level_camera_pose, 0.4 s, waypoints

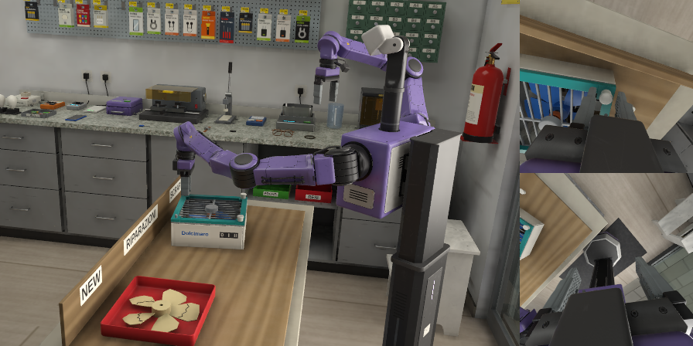R 267 336 2001, 0 100 0, 66 0 75, 94. L -237 658 1798, 0 100 0, 2 0 100, 34. Base. Camera 787, 1 31 95, 100 -5 0
R567584750500600500566500575094 L441664699500600500502500600034 B500500500

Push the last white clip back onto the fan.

L446657705500600500501500600038
